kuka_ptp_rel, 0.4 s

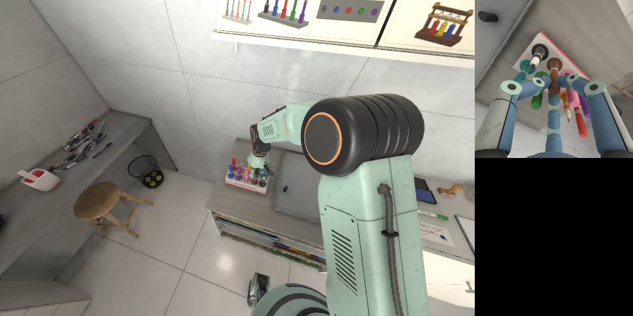R joints -30 38 95 -5 43 -70, 450 269 150, -1 -1 -100, -24 97 -1, 12, tips 0 -13 145, 12 7 146, -12 7 146. Torso joints 302. Base. Camera 41 233 787, 58 19 -79, 31 -95 0

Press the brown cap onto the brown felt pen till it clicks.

PTP_REL {A1 0.05, A2 1.06, A3 -0.29, A4 -0.08, A5 -0.75, A6 0.05}
GRIP(0.0)
